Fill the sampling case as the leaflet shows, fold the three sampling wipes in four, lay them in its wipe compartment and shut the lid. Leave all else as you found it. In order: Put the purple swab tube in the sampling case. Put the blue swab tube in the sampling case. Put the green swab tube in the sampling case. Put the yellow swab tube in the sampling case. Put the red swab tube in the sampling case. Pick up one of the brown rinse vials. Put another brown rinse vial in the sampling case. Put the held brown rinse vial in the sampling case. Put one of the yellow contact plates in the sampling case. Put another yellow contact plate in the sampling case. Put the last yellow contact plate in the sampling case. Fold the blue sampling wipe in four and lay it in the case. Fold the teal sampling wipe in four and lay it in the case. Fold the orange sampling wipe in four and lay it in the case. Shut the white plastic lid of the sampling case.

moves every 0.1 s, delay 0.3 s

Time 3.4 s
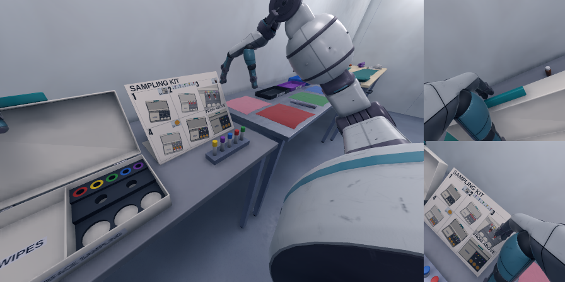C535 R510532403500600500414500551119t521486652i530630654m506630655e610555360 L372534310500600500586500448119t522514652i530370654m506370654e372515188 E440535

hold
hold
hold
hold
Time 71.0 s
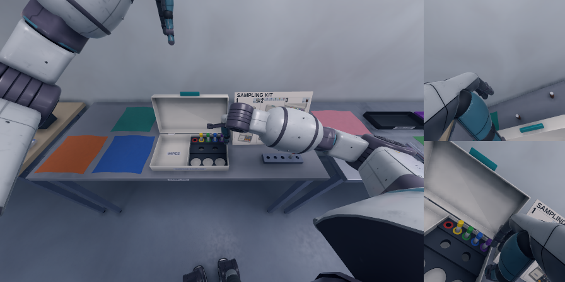C550 R522632367500600500500500600043t521526653i530590655m506590655e633590307 L461536408500600499523499403119t522514652i530370654m506370654e395541316 E486550

R546500494
R546500494
R546500494
R546501494
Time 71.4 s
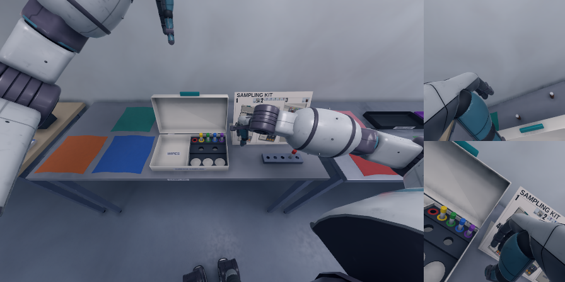C550 R542632365500600500500500600044t521526653i530590655m506591655e649577293 L461536408500600499523499403119t522514652i530370654m506370654e395541316 E486550

R546501494
R545500494
R545500494500501501500
R546500494
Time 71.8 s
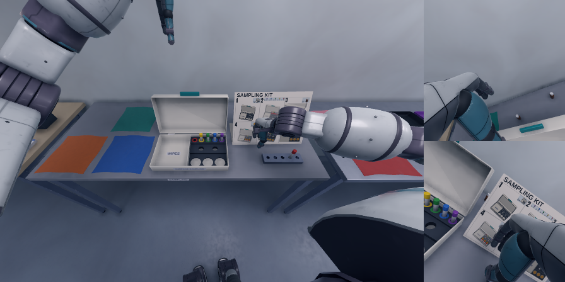C550 R562633362500600500500500600044t521526653i530590655m506591655e662558279 L461536408500600499523499403119t522514652i530370654m506370654e395541316 E486550

R546500494
R546500493e505456473
R546501493499500500500
R545502494
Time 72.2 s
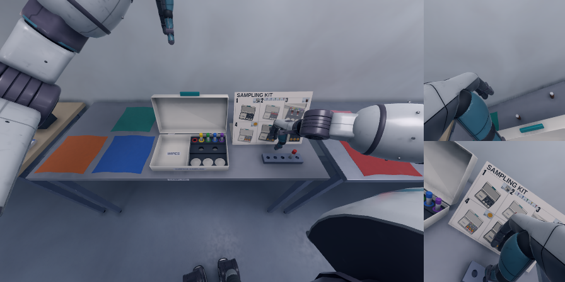C550 R582632359500600500500500600044t521526653i530590655m506591655e667536266 L461536408500600499523499403119t522514652i530370654m506370654e395541316 E486550

R541511494
R534519496
R519526498
R507528499
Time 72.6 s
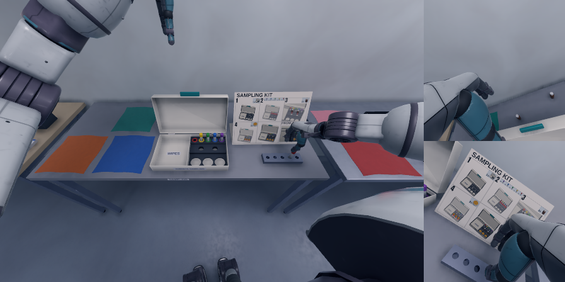C550 R601635357500600500500500600044t521526653i530590655m506591655e668521257 L461536409500600499523499403119t522514652i530370654m506370654e395541316 E486550

R501522500
R499513500
R499505500
hold
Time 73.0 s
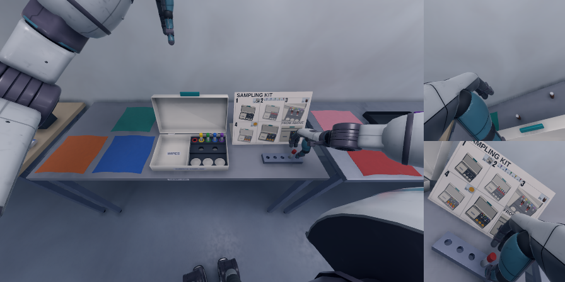C550 R606645356500600499500501600044t521526653i530590655m506591655e668524258 L461536409500600499523499403119t522514652i530370654m506370654e395541316 E486550

hold
hold
R500501500t500503500i500497500m500498500
R499501499t500506500i500494500m500495500
